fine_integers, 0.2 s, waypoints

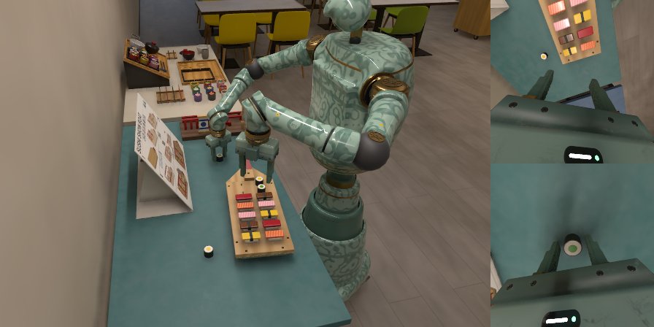R 477 -278 779, -1 -1 -100, -92 -39 2, 48. L 480 301 1091, 0 0 -100, -79 61 0, 69. Base. Camera 734 1101 1713, -22 -79 -57, -97 26 1
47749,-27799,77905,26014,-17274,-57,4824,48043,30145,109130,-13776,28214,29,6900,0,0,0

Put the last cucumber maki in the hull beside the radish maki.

47705,-27849,77881,26007,-17287,-45,2603,48038,30162,109124,-13777,28213,30,6900,3,-13,-1
